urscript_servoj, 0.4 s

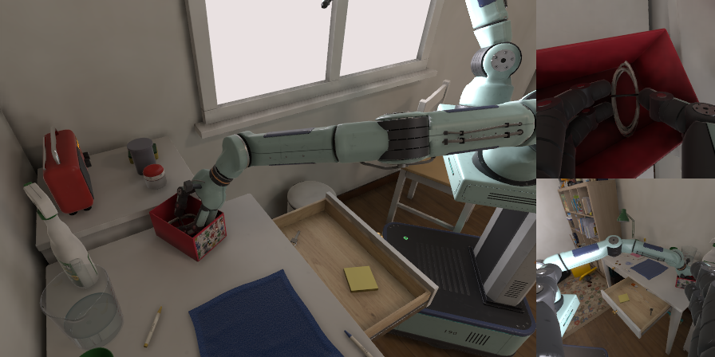R joints -2 20 -7 86 20 114 -47, 548 -87 644, -13 97 -22, 98 10 -16, 152, tips 0 -92 177, 15 90 178, -15 90 178. L joints 35 72 45 50 101 -46 -1, 908 497 155, 60 20 -78, 70 -60 38, 31, tips 0 27 176, 15 -26 178, -15 -27 178. Torso joints 461. Camera 491 1065 787, 23 -77 -60, -96 -27 -2
servoj([-0.0325, 0.3566, -0.1209, 1.5025, 0.3504, 1.9869, -0.8136]) # right
rq_move(0) # right
set_thumb([0.000, -0.092, 0.177]) # right
set_index([0.015, 0.090, 0.178]) # right
set_middle([-0.015, 0.090, 0.178]) # right
servoj([0.6039, 1.2493, 0.7903, 0.8746, 1.7632, -0.8055, -0.0148]) # left
rq_move(203) # left
set_thumb([0.000, 0.027, 0.176]) # left
set_index([0.015, -0.026, 0.178]) # left
set_middle([-0.015, -0.027, 0.178]) # left
set_torso([0.461])

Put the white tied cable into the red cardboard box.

servoj([0.6036, 1.2494, 0.7901, 0.8735, 1.7636, -0.8059, -0.0150]) # left
rq_move(197) # left
set_thumb([0.000, 0.029, 0.176]) # left
set_index([0.015, -0.028, 0.178]) # left
set_middle([-0.015, -0.029, 0.178]) # left
